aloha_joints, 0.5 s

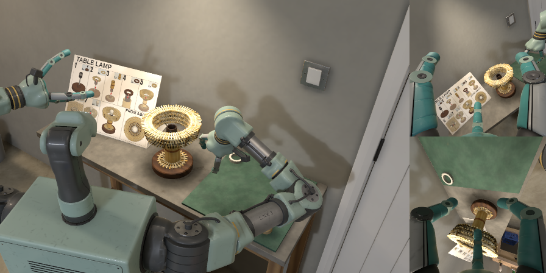R joints 72 45 -53 117 110 -118 -25, 530 -200 191, 43 19 -88, -57 81 -11, 83, tips 0 -50 147, 42 24 146, -43 25 146. L joints 64 69 -17 143 -124 65 -66, 426 199 465, 79 -61 -7, -61 -79 0, 142, tips 0 82 147, 71 -41 147, -71 -41 147. Torso joints 337. Base. Camera -457 -340 1034, 78 14 -61, 20 -98 3
[1.123, 1.206, -0.297, 2.487, -2.170, 1.133, -1.152, 1.00, 0.000, 0.082, 0.147, 0.071, -0.041, 0.147, -0.071, -0.041, 0.147, 1.261, 0.792, -0.924, 2.047, 1.918, -2.061, -0.429, 0.58, 0.000, -0.050, 0.147, 0.042, 0.024, 0.146, -0.043, 0.025, 0.146, 0.337, 0.000, 0.000, 0.000]

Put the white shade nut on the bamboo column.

[1.128, 1.200, -0.304, 2.484, -2.175, 1.137, -1.154, 1.00, 0.000, 0.082, 0.147, 0.071, -0.041, 0.147, -0.071, -0.041, 0.147, 1.258, 0.791, -0.922, 2.041, 1.917, -2.059, -0.436, 0.58, 0.000, -0.050, 0.146, 0.042, 0.024, 0.146, -0.042, 0.025, 0.147, 0.337, 0.089, 0.060, -0.139]
